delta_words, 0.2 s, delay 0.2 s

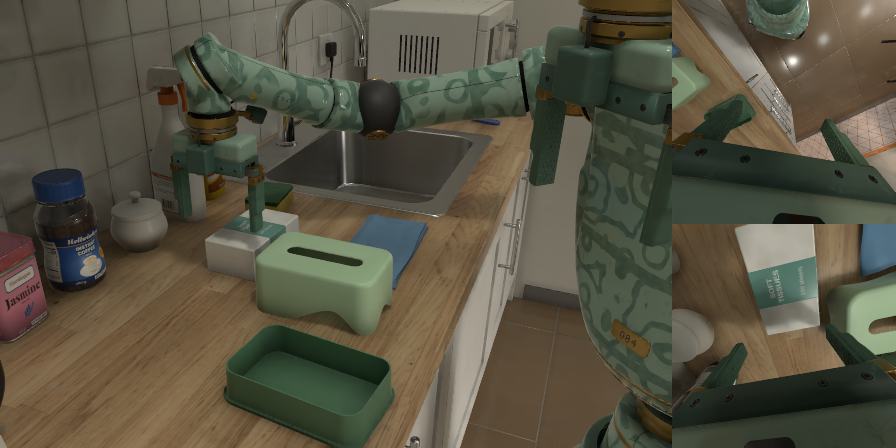R -168 364 793, -1 100 -1, 92 0 -40, 110. L 200 180 429, 0 100 0, 37 0 -93, 110. Camera 462, 0 43 90, 100 0 0

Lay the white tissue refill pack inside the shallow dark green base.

R right 38 down 9 away 55 cw 1 L right 0 tipaway 0
